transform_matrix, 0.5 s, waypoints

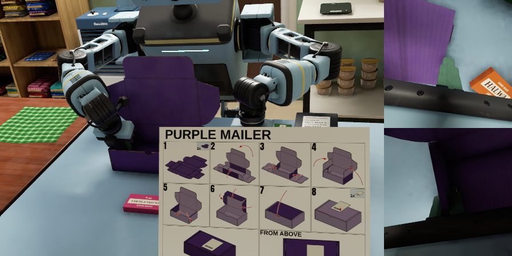R 553 -120 24, -50 0 -87, 4 100 -2, 9. L 591 281 18, 0 0 -100, 4 100 0, 0. Base. Camera 1637 422 695, -85 -25 -47, -23 97 -10
right matrix: -0.868 0.035 -0.495 0.553 0.039 0.999 0.002 -0.120 0.495 -0.018 -0.869 0.024; gripper: 0.009
left matrix: -0.999 0.044 0.001 0.591 0.044 0.999 0.002 0.281 0.000 0.002 -1.000 0.018; gripper: 0.000
base: 0.000 0.000 0.000

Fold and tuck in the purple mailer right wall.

right matrix: -0.863 0.029 -0.505 0.552 0.045 0.999 -0.019 -0.120 0.504 -0.039 -0.863 0.023; gripper: 0.001
left matrix: -0.999 0.041 0.002 0.588 0.041 0.999 0.001 0.282 -0.002 0.001 -1.000 0.013
